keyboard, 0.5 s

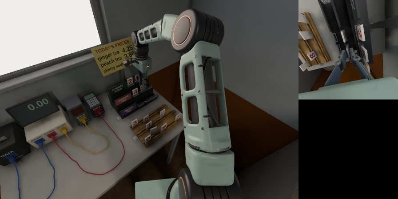R -38 553 621, 0 100 1, -61 -1 79, 16. Base. Head -5 48. Camera 665, 0 74 67, 100 0 0

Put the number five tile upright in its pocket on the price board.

> d6 r17 s55 q1
